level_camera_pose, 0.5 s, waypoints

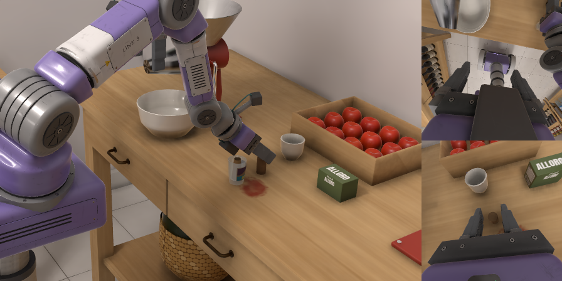R 145 765 1453, 64 67 37, 50 0 -87, 41. L -127 557 1504, 0 100 0, 55 0 -84, 94. Camera 819, 1 45 89, 100 -3 0
R536691613564567537550500413041 L468639626500600500555500416094

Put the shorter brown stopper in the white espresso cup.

R536690613564567537550500413020
